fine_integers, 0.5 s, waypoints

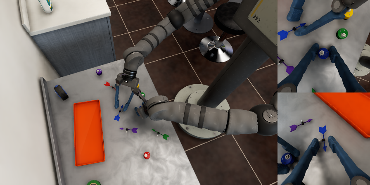R 745 -61 23, 52 49 -70, 68 -73 -1, 26. L 661 -9 27, 5 -42 -91, -99 -14 0, 28. Camera 828 273 884, -21 -38 -90, -89 45 1
74509,-6107,2257,-24676,-9713,-10418,2615,66068,-944,2674,21213,-18490,4675,2808

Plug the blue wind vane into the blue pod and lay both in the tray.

74493,-6114,1613,-24656,-9737,-10490,1033,66073,-921,1906,19880,-19689,4373,4422
